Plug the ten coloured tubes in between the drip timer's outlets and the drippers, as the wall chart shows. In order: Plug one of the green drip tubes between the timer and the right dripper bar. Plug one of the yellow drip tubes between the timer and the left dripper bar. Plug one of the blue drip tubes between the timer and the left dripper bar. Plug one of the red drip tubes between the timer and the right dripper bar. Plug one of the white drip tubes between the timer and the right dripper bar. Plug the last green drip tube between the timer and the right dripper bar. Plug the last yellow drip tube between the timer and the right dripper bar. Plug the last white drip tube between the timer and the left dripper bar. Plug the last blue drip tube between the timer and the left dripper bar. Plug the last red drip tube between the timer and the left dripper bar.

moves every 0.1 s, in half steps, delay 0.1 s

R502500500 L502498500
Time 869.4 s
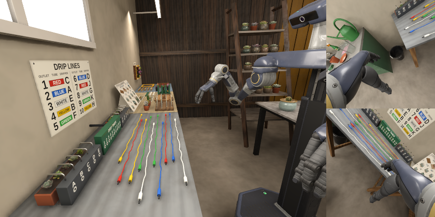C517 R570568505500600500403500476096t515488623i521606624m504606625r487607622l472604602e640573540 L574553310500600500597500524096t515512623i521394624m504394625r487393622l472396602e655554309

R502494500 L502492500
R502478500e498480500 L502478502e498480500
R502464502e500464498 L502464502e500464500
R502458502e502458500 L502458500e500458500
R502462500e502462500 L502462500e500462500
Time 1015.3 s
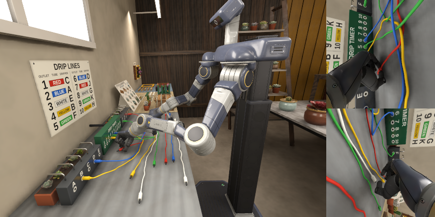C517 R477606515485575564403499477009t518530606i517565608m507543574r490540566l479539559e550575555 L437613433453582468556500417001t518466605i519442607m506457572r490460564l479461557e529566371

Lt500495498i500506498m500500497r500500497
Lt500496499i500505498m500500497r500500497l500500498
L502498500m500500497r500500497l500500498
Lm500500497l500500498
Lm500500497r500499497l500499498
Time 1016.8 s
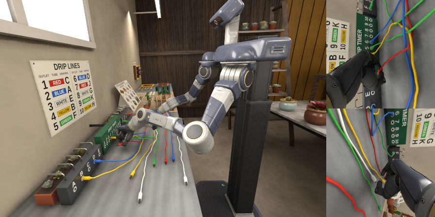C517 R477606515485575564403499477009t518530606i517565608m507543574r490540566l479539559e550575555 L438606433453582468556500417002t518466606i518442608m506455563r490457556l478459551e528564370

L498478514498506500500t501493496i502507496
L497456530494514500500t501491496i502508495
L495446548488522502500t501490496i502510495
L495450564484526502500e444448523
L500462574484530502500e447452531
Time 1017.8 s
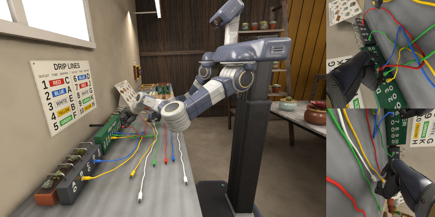C517 R477606515485575564403499477009t518530606i517565608m507543574r490540566l479539559e550576555 L437593461439575472521481404000t516464605i523443608m506455563r490457556l478459551e510548382

L485534554484530502500t505486493i499515490
L467554529488524502500t505484492i498516488
L462552509494514502500t506482490i502519486
L470538501t505481488i504520485
L486518498
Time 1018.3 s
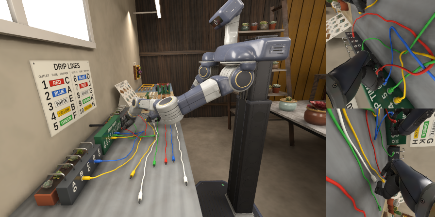C517 R477607515485575564403499477009t518530606i517565608m507543574r490540566l479539559e550575555 L432602474432570478499469405000t517464606i519443608m506455563r490457556l478458551e505547396

Lt504482490i504518487
L502498498t503487493i503514490m500500499r500500499
Lt503491496i502510493l500500499
Lt503492497i502510494
R502500500
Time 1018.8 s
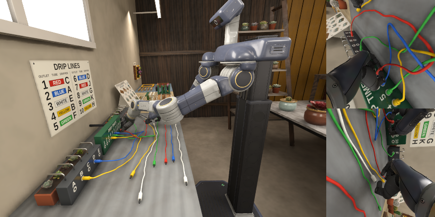C517 R477606515485575564403499477009t518530606i517565608m507543574r490540566l479539559e550575555 L429605474432570479498469405001t518465606i518443608m506455562r490457555l478458550e505547397

Lm500500501l501500501
hold
hold
hold
hold
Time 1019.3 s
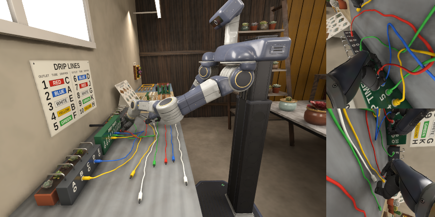C517 R477607515485575564403499477009t518530606i517565608m507543574r490540566l479539559e550575555 L429605474432570479498469405001t519465606i521443608m506455563r490457555l478458551e505547397

hold
L494500500500494486500
L488500500497490474500
L488498502500494482500t501489495i500511493
L490500502t501488494i500512492
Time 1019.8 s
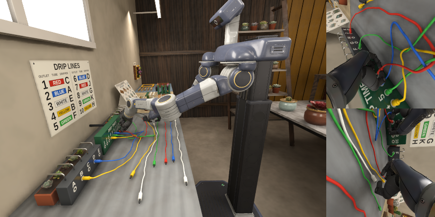C517 R477607515485575564403499477009t518530606i517565608m507543574r490540566l479539559e550575555 L428606474442577475499469405001t519465606i520443608m506455563r490457555l478458551e504546402

L492498498500500500500t501489494i501511493
L494496498t501490495i500510494
L494496498t502491496i499510494
L494498498i502509495
L492496498
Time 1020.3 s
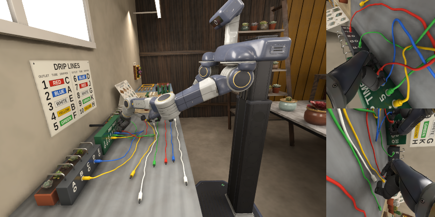C517 R477607515485575564403499477009t518530606i517565608m507543574r490540566l479539559e550575555 L426606474442578475499469405002t519466606i518443608m506455563r490457555l478458551e503545405

L492494498t501488494i501512493
L490494494t501486493i502513491
L488496494t501484491i502515489
Lt501482490i500516488
Lt502480489i502518487
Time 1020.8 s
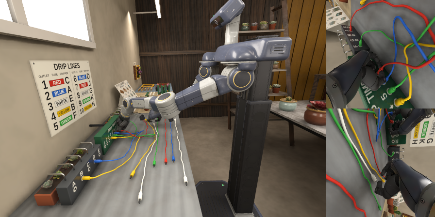C517 R478606515485575564403499477009t518530606i517565608m507543574r490540566l479539559e550575555 L424605474442578476498469405001t519465606i520443608m506455563r490457555l479458550e503544407

Lt502479488i504520487r500500501
hold
Lt501484491i503515490
L498498496t500495497i501506497r500500499
L502500498t500501500i499500500l500500499
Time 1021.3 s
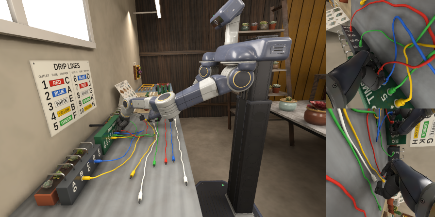C517 R478607515485575564403499477009t518530606i517565608m507543574r490540566l479539559e550575555 L424605474442578476498469405001t520465607i519443608m506455563r490457556l479458550e503545407

Lt500503500i499498500l500500499
Lt500504500i499496499
L506500498500500502500t500504500i500496500l500500501
L510500496500502506500t499504500i500495500m500501505r500501502l500502505
L518500496500504512500t499502500m500502507r500502506l500502504e501502472
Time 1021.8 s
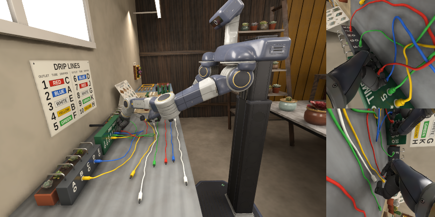C517 R477607515485576564403499477009t518530606i517565608m507543574r490540566l479539559e550575555 L424605474440577476499469405009t519470607i518438608m506455563r490457555l478458550e503545406

L524498498500506518500t498499500m500502507r500502504l501502506
L518496500m500500506r500501506l500501503
L508498500500502504500m500500504
Lm500500503r500500504l500500502
hold
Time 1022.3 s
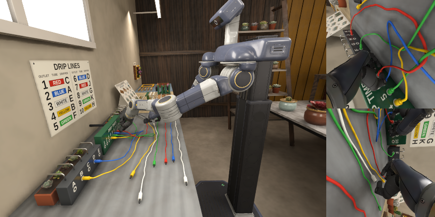C517 R477606515485575564403499477009t518530606i517565608m507543574r490540566l479539559e550575555 L427605474433571478498469405009t517470607i518436608m506457573r491460563l478461556e504546400

Lr499500502
Ll500500502
hold
Lr500500501
Lt500496500i500504500
L504500498t500495500i500505500l501500500
L506502496i500505500
Li500505500
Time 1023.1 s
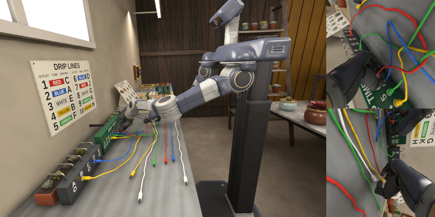C517 R477607515485575564403499477009t518530606i517565608m507543574r490540566l479539559e550575555 L427605474433571478498469405004t517467607i518439608m506457574r490459566l478461559e504546399

L502498498i501505500
L502496500t500499500i501505500
L500494502t500498500i501505500
L496494502t500497500i500505500
L492496498t500498498i500503498
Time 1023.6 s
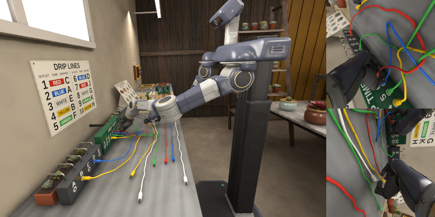C517 R477607515485575564403499477009t518530606i517565608m507543574r490540566l479539559e550575555 L428605474433571478498469405000t517465607i519445608m506457574r490459566l479461559e504546399

L488496496t500493496i501508495m500500498r500500497l500500498
L484496496t501488493i503512492m500500497
L482496494t501487493m500500497r500500497l501500497
L478496492m500500497r500500497
L476494492m500500497l501499498
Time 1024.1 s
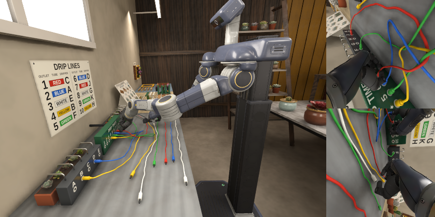C517 R478606515485575564403499477009t518530606i517565608m507543574r490540566l479539559e550576555 L426605474433571478498469405000t519465606i519446608m506457571r490460563l479461557e504546401

L478496492m500500497r500500497l500500498
L480494490502498504500
Lm500500497r500499497l500500498
L490494492
L498494496m500500497r500499497l500499498
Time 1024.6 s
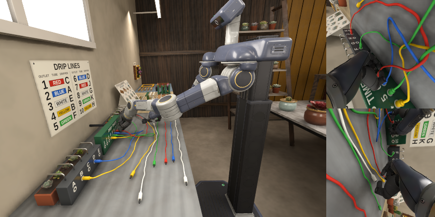C517 R478606515485575564403499477009t518530606i517565608m507543574r490540566l479539559e550575555 L425605474433571479498469405000t520465606i519446607m506457567r490459560l479460554e504546402

L500496496
hold
Lm500499499r500499499l500499499
hold
Lt500488494
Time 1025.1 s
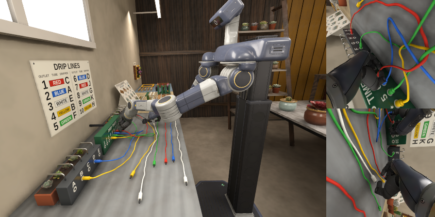C517 R477607515485575564403499477009t518530606i517565608m507543574r490540566l479539559e550575555 L425605474433571478498470405000t519464606i519446608m506456564r490458557l478459552e504546401

Lt499492496i501506496m500500502r500500502l500501501
Lt499500499i500497499m500501507r500501506l501502503
Lt499505500i499490500m500501506r500501505l501502507
Lt499507501i499490500r500503504
Lt499507502i499491501m500501504r500502504
Li499497500m500500505r500500504l500500502
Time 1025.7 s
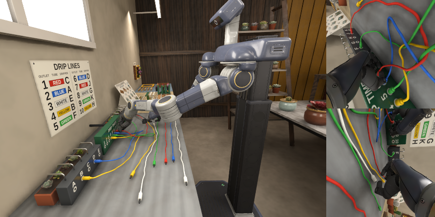C517 R477607515485575564403499477009t518530606i517565608m507543574r490540566l479539559e550575555 L425605474433571478499469405005t518468606i518438608m507457570r490460562l479461557e504546401

Lt499500500r500500502
Lt500499499i500501500r500499501
hold
L506496498
L514480498
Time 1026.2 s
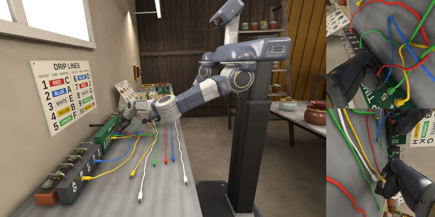C517 R477607515485575564403499477009t518530606i517565608m507543574r490540566l479539559e550575555 L425605474433571478499469405009t518470606i518435608m507457574r490460566l479461559e504546401

L522462496
L534454477500496500500e499482460
L543454455500488502500e507484440
L543466431504480502500e519498428
L538480415506472504500
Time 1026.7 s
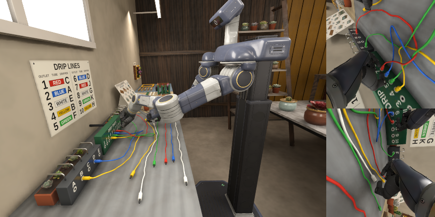C517 R477607515485576564403499477009t518530606i517565608m507543574r490540566l479539559e550575555 L433595467433570475504470405009t518470606i518435608m507457574r490460566l479461559e504543391

L536490407504468504500
L536494407504466504500
L534496409506464504500
L532496413506464504500e543524451
L530498415504464504500e541520457
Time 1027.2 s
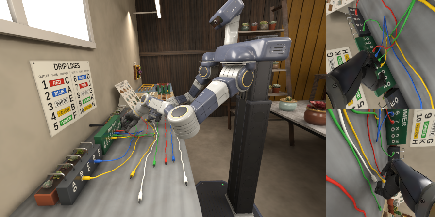C517 R477607515485576564403499477009t518530606i517565608m507543574r490540566l479539559e551575555 L442592442440569460534477409009t518470606i518436608m507457574r490460566l479461559e515549372

L528498419504464506500e543524465
L528498421504464506500e545526469
L528498421506464504500e543522471
L528498421506464504500
L528498423504464506500
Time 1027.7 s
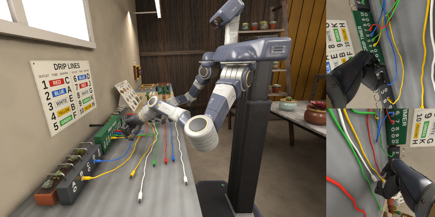C517 R477607515485575564403499477009t518530606i517565608m507543574r490540566l479539559e550575555 L450592419453570445564484425009t518470606i518436608m507457574r490460566l479461559e528556361

R502498500 L528500423504464504500
L528500423504466504500
L528500421504466506500
L528502421504464506500e546514485
L528502419506464504500e544510485
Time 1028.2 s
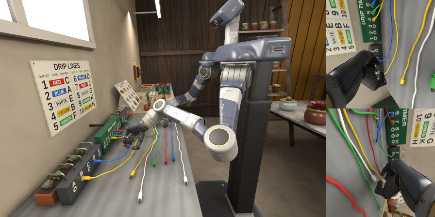C517 R477606515485575564403499477009t518530606i517565608m507543574r490540566l479539559e550575555 L459592397470571436586491449009t518470606i518436608m507457574r490460566l479461559e542562356

L528502417506466504500
L530502415504466504500
L532506413504464504500
L534512411504466506500e552510493
L534520409504468506500
